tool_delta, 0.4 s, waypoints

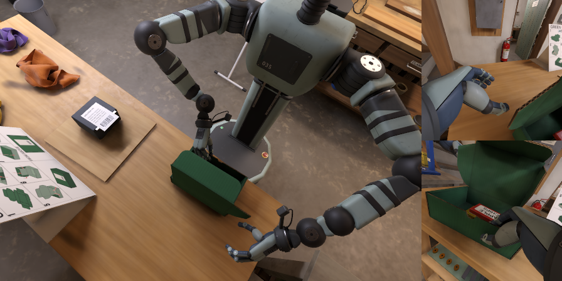R 77 757 306, 38 81 -44, -51 -21 -83, 5, tips 13 26 104, 18 45 106, 4 43 106, -11 42 102. L 145 662 26, -67 62 41, 52 0 85, 57, tips 13 -4 104, 18 -74 105, 4 -74 105, -10 -75 102. Base. Camera 805, 10 89 44, 99 -11 0

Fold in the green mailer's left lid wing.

R498498502501500499495t505538479i498479487m501488492r501494498 L500500500500500500501t500500500i500500500m500500500r500499500 B500500500
